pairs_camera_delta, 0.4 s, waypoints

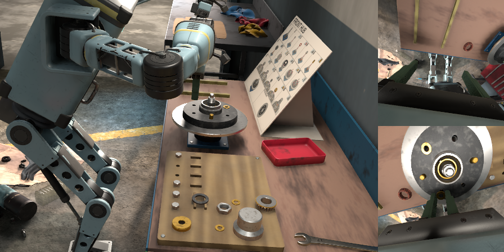R 20 -101 1395, -7 89 45, -9 44 -89, 21. L 25 -361 1721, -30 94 16, 8 19 -98, 110. Base. Camera 654, 7 -89 -45

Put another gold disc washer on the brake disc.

R: position x=-4 y=+19 z=+10 grip=-4 | L: position x=-1 y=+0 z=+0 | base forward=+0 left=+0 turn_left=+0.0
